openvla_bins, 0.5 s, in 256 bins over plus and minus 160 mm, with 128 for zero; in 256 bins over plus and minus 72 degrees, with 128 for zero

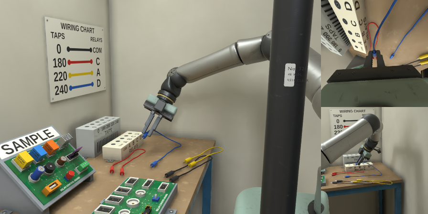R -46 86 983, -48 86 -18, 88 46 -13, 11. Base. Camera 343, 0 -98 -18

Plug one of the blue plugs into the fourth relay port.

114 100 177 188 91 138 1 128 128 128
